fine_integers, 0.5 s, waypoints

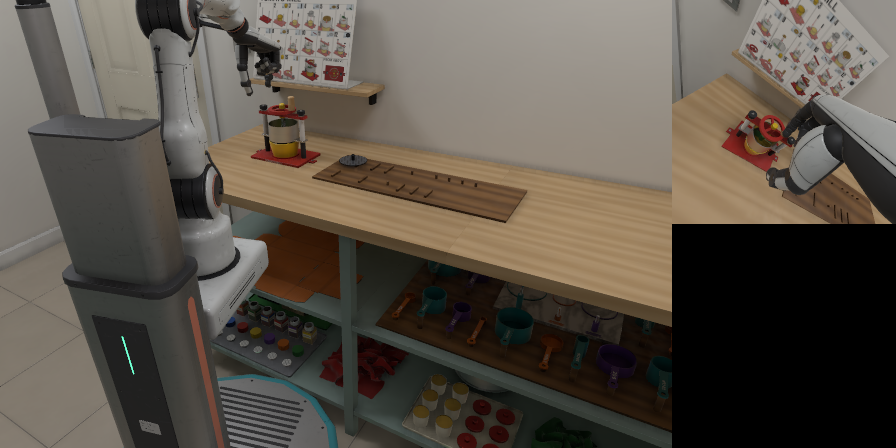R 658 91 1139, 4 -2 -100, 96 -27 5, 45, tips 22 20 176, 21 112 177, 9 62 106, -14 57 94, -31 55 85. Base. Camera -795 -582 1495, 84 25 -48, 27 -96 -3
65782,9138,113904,24702,18779,386,4535,2152,2049,17571,2143,11216,17662,858,6211,10554,-1389,5714,9359,-3051,5537,8500,0,0,0

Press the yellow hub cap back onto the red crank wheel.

63937,9651,113346,24776,18855,190,4558,2000,2054,17566,2144,11235,17666,859,6212,10566,-1390,5726,9412,-3024,5538,8502,5,11,3
